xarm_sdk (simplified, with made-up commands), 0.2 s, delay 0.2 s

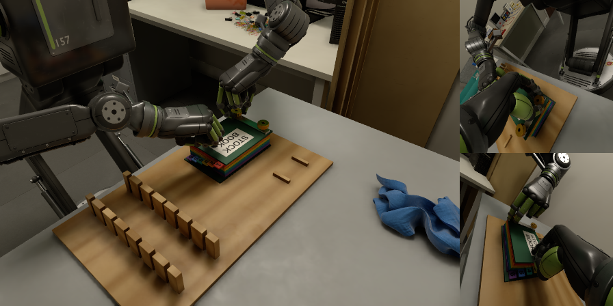R 460 37 861, 21 38 -90, 45 78 44, 0, tips 21 44 80, 17 51 125, 6 44 74, -10 40 67, -23 39 60. L 427 158 873, 1 -1 -100, 52 85 0, 15, tips 15 -31 124, 25 -62 126, 6 -61 125, -10 -43 56, -22 -42 51. Base. Camera 870 -370 1314, -51 58 -64, 75 66 -1
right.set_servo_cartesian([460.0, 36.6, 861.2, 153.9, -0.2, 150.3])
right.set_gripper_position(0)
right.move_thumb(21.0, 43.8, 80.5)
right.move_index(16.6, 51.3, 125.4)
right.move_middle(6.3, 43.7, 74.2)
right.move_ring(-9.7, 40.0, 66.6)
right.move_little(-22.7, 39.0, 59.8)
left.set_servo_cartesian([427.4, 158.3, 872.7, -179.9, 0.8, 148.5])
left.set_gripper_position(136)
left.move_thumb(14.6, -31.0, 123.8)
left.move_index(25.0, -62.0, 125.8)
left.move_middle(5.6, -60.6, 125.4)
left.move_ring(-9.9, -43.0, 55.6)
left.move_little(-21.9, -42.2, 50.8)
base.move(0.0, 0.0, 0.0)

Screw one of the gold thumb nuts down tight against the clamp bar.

right.set_servo_cartesian([461.8, 33.1, 853.0, 154.9, -0.1, 149.8])
right.move_thumb(21.0, 43.9, 80.5)
right.move_index(16.6, 49.3, 124.4)
right.move_middle(6.2, 43.5, 74.9)
right.move_ring(-9.9, 39.8, 66.9)
right.move_little(-22.6, 39.0, 59.7)
left.set_servo_cartesian([425.5, 159.9, 872.7, -179.8, 0.1, 113.0])
left.set_gripper_position(7)
left.move_thumb(17.4, -52.7, 115.7)
left.move_index(21.6, -46.1, 120.0)
left.move_middle(5.5, -48.3, 119.5)
left.move_ring(-10.2, -42.4, 55.7)
left.move_little(-21.3, -41.3, 51.2)
base.move(0.0, 0.1, 0.0)
